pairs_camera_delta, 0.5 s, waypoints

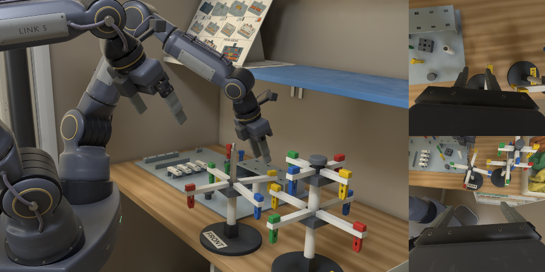R -89 -48 860, 37 70 62, 72 21 -66, 110. L 160 55 1204, 32 84 43, 44 27 -86, 39. Base. Camera 597, 2 -96 -28

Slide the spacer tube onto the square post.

R: position x=+0 y=+0 z=+0 rotation rx=-0.1 ry=+0.0 rz=+0.0 | L: position x=+6 y=+39 z=+161 rotation rx=-2.1 ry=-0.8 rz=+1.7 | base forward=+0 left=+0 turn_left=+0.0
